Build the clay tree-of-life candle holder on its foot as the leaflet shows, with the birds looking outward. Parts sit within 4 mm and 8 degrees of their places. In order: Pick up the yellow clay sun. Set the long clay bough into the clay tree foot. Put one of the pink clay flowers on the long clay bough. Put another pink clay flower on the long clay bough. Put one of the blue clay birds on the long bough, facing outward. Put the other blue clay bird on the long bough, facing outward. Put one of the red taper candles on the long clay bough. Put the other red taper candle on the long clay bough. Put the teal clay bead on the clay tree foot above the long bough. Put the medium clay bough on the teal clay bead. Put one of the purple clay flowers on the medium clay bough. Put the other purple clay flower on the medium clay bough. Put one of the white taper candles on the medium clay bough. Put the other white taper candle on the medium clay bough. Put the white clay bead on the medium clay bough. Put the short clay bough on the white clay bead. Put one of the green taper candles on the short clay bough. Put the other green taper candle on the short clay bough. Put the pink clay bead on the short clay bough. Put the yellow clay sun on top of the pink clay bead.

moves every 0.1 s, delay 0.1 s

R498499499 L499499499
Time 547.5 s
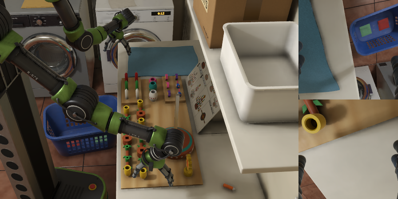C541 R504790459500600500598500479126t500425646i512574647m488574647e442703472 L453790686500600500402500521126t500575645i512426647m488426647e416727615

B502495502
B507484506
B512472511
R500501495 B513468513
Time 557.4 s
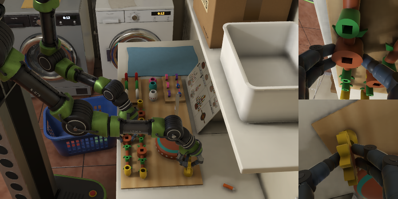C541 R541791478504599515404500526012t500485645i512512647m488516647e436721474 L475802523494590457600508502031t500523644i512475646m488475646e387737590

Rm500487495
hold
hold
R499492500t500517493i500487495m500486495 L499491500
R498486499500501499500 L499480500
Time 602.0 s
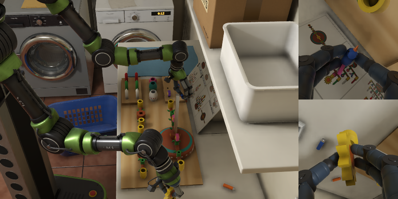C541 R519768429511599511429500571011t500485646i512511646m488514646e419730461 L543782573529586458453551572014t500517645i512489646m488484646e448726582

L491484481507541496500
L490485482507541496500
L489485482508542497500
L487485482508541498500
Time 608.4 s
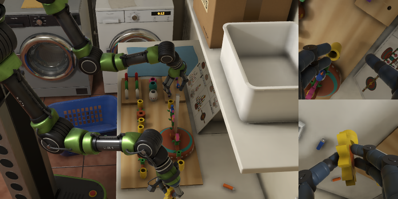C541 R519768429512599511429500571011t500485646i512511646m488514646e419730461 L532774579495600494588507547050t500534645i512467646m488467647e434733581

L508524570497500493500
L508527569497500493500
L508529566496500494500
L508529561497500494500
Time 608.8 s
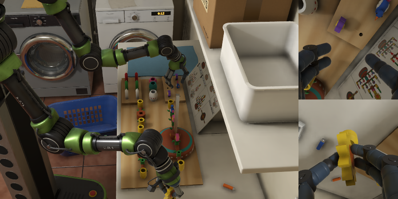C541 R519768429512599511429500571011t500485646i512511646m488514646e419730461 L535782602502599490588503547050t500534645i512467646m488467647e433733587

L506525551498500495500
L504519538498500496500
L502512523499500497500
hold
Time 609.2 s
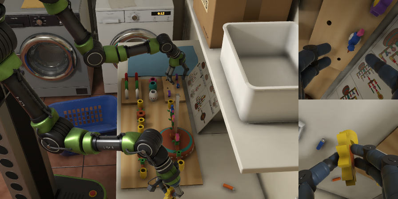C541 R519768430512599511429500571011t500485646i512511646m488514646e419730461 L538790617506599486588501547050t500534645i512467646m488467647e435731592

hold
hold
hold
hold
hold
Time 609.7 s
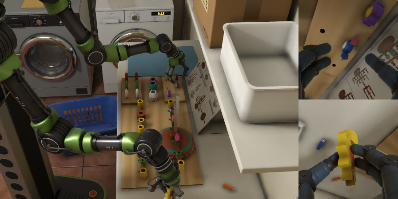C541 R519768429511599511429500571011t500485646i512511646m488514646e419730461 L538791619508599486588500547050t500534645i512467646m488467647e435731593

L499499499
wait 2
L500505498t500495500i500505500m500505500
L500512497
L501519496t500495500i500505500m500505500
L500521496t500496500i500505500m500505500
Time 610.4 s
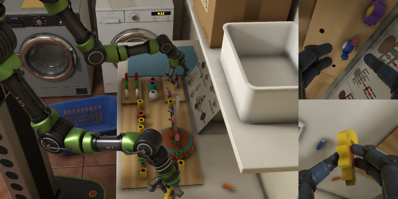C541 R519768429512599511429500571011t500485646i512511646m488514646e419730461 L538793618508599486588500547043t500531646i512470646m488470647e436731593

L500517497t500496499i500503499m500504499
L499512498t500498500i500502500m500502500
L499506499t500495499i500503500m500504499
Lt500501500i500499500m500500501
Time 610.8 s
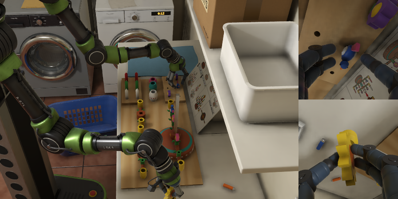C541 R519768429512599511429500571011t500485646i512511646m488514646e419730461 L539799617507599486588500547035t500527645i512474646m488474646e436731592

Lt500501500i500500501m500499500
Lm500499500
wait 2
Lt500496500i500506499m500505500
hold
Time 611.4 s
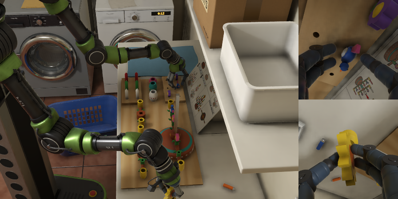C541 R519768429511599511429500571011t500485646i512511646m488514646e419730461 L539799617508599486588500547035t500527645i512474647m488475646e436731592

Lt500496500i500506499
Lt500496500i500505500m500505500
Lt500496500i500504500m500505500
Lt500496500i500504500m500505500
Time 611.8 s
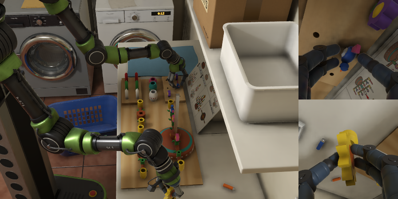C541 R519768429512599511429500571011t500485646i512511646m488514646e419730461 L539799617508599486588500547023t500522645i512481646m488481646e436731592

Lt500496500i500505500m500505500
Lt500496500m500505500
Lt500496500i500504500m500505500
Lt500501500i500505500m500500499
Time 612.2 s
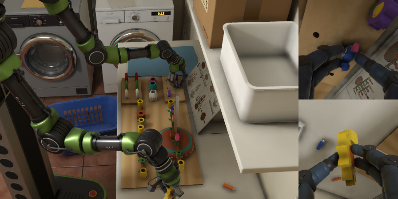C541 R519768429512599511429500571011t500485646i512511646m488514646e419730461 L539799617508599486588500547015t500518645i512486647m488485647e436731592

Lt500498499i500502499m500503499
Lt500492497i500505498m500507497
Lt500486495i500508497m500510497
Lt500489496i500506497m500508497
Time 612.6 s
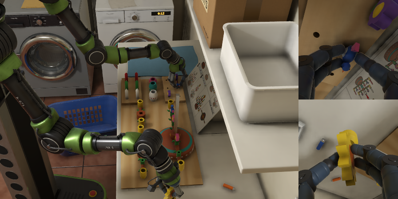C541 R519768429512599511429500571011t500485646i512511646m488514646e419730461 L539799617508599486588500547013t500517645i512487646m488486646e436731592

Li500507497
Lt500491497
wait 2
L499491500
L499482500
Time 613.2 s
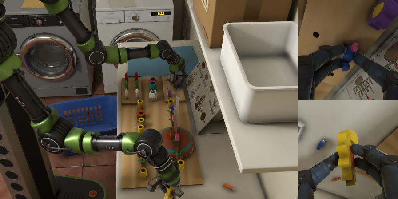C541 R519768429512599511429500571011t500485646i512511646m488514646e419730461 L539799617508599486588500547012t500516645i512487646m488486646e436731592

L499474499
L498472495
L494472483500501500500
L489473470500502500500
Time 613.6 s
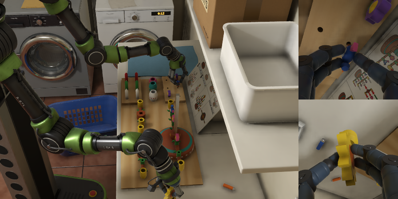C541 R519768429511599511429500571011t500485646i512511646m488514646e419730461 L538792617508599486588500547012t500516645i512487646m488486646e435732592

L482474455499503500500
L477474444499503500500i500508497m500509497
L472476438499503500500t500489496i500509497m500510497
L469477436500503500500t500488495i500511496m500511496
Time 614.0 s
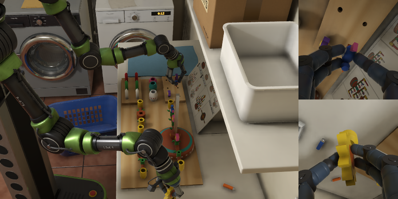C541 R519768429511599511429500571011t500485646i512511646m488514646e419730461 L533784603508599486590499544012t500516645i512487646m488486646e427735586

L467480435500503500500t500487495
L466481435500503500500
L466483435499503500500
L467483435499503500500
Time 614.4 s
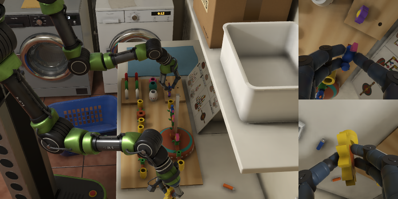C541 R519768429511599511429500571011t500485646i512511646m488514646e419730461 L523777582508599486591499541011t500516645i512487646m488487647e416737581

L468485434499503500500
L469486433499503500500
L471487432499503500500
L474487431500503500500
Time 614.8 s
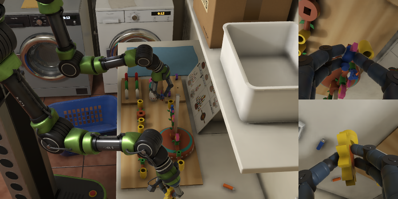C541 R519768429511599511429500571011t500485646i512511646m488514646e419730461 L513773560508599486592499538011t500515645i512487646m488487647e410738579

L478489430
L482491429500503501500
L489493429
L495494429499503501500
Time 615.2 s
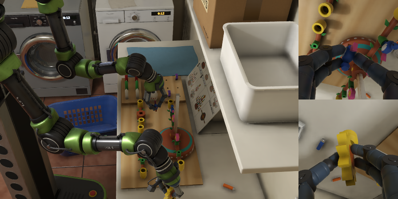C541 R519768429512599511429500571011t500485646i512511646m488514646e419730461 L506769538507599486593499536011t500515645i512487646m488487647e412738575

L503496430t500490496i500509496m500510496
L511497432499502500500t500492497i500508497m500508497
L520500434499502500500t500491497
L528502438499502500500
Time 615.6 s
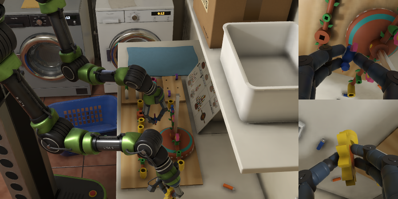C541 R519768429512599511429500571011t500485646i512511646m488514646e419730461 L508768515506599486594499534012t500516645i512487646m488487647e422735565

L537504443499502500500t500489496i500509496m500510496
L543506448500502500500t500488495i500510496m500511496
L545508457499502500500t500487495i500511496
L542510466
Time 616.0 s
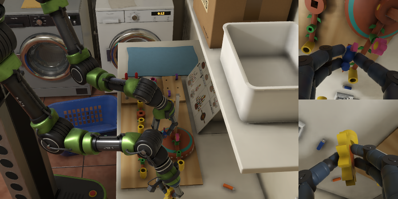C541 R519769429512599511429500571011t500485646i512511646m488514646e419730461 L520770496505599486595500532011t500516645i512487646m488487646e436727552

L532511479499501500500
L520510489
L510507497
hold
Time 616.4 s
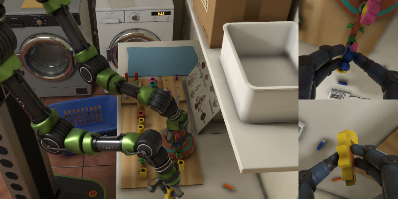C541 R519769429512599511429500571011t500485646i512511646m488514646e419730461 L530774488504599485595501530011t500516645i512487646m488487647e444720546

Lt500492497i500508497m500508497
hold
hold
hold
hold
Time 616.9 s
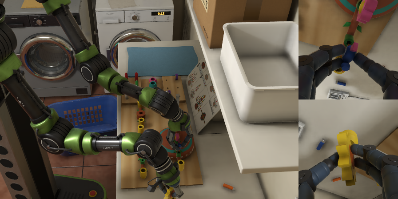C541 R519769429512599511429500571011t500485646i512511646m488514646e419730461 L531775488505599485595500530012t500516645i512487646m488487647e444720546

hold
Ri500486494 L499499503
hold
hold
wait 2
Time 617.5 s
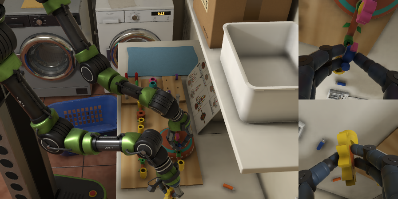C541 R519769429512599511429500571011t500485646i512511646m488514646e419730461 L531775489505599485595500530012t500516645i512487646m488487647e444720546

L499500500
L499502499500499502500
L499503499
L499505500
L499505501
L499506501
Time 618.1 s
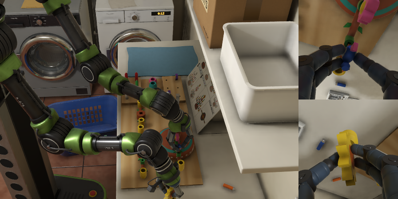C541 R519769429512599511429500571011t500485646i512511646m488514646e419730461 L531776488503599485595502531012t500516645i512487646m488487647e445720546

L499506501
L499506501
L499506501
L499506501
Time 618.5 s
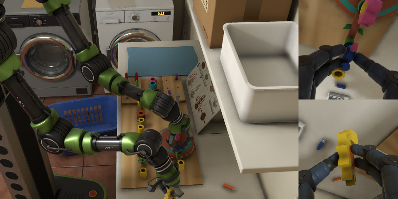C541 R519768429512599511429500571011t500485646i512511646m488514646e419730461 L531779488503599485595502531012t500516645i512487646m488487647e445719546

L499505501
L499503501500500500500
hold
hold
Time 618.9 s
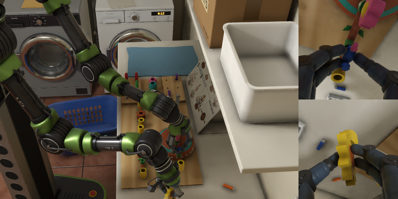C541 R519769429512599511429500571011t500485646i512511646m488514646e419730461 L531780488503599485595502531012t500516645i512487646m488487647e445719545

hold
L499498501t500496499i500504499m500504499
Lt500499500i500501500m500501500
Lt500501500i500498500m500498500
L499500501t500503500i500497500m500497500
Lt500504500i500496500m500496500
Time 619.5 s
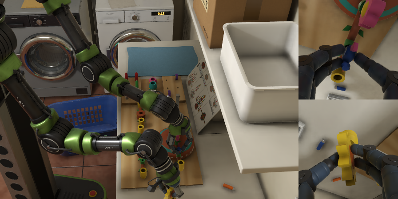C541 R519769429512599511429500571011t500485646i512511646m488514646e419730461 L531780488503599485595502531015t500518645i512486647m488485647e445719545

Lt500508500i500491500m500491500
L499499502t500511500i500487500m500487500
L499497502t500508500
L499490502t500505500
